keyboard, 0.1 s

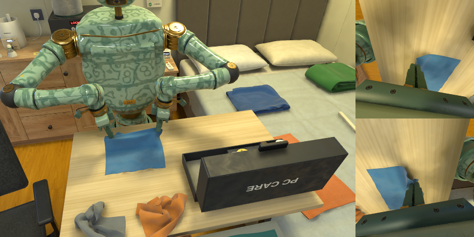R -281 732 879, 19 98 5, -30 1 95, 2. L -82 732 923, -20 98 -2, 11 0 -99, 2. Base. Camera 811, 0 59 81, 100 0 0

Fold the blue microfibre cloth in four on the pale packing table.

R> d1 r1 s8 L> d2 r2 s8
